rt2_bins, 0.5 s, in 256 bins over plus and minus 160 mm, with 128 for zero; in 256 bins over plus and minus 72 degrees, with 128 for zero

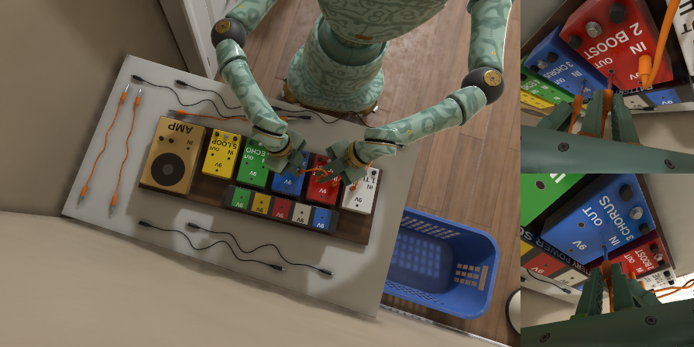R 674 -159 920, 22 44 -87, -90 43 -1, 13. L 680 -87 913, 35 -48 -80, 79 61 -2, 12. Base. Camera 881 -228 1944, -17 -3 -98, -17 98 0

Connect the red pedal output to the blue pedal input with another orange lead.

0 128 128 118 128 128 128 255 128 129 117 128 128 128 255 128 128 128
